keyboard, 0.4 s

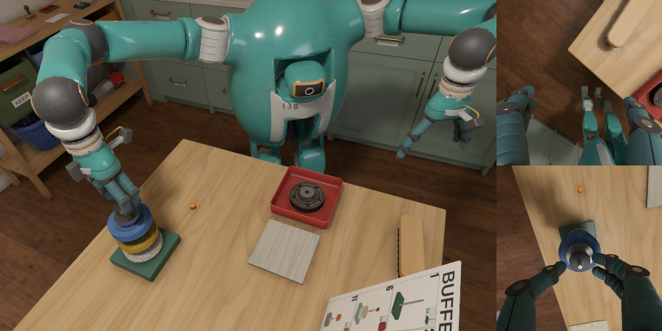R -297 493 416, 1 100 0, 84 -1 -54, 37, tips 0 -28 145, 12 26 147, -12 27 147. L 380 540 569, 0 100 0, -98 0 -22, 126, tips 0 75 145, 12 -74 147, -12 -74 147. Base. Camera 690, -6 71 71, 100 8 0

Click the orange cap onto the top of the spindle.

R> d24 r30 w32 q13 z10 index 0 -1 0 middle 0 -1 0
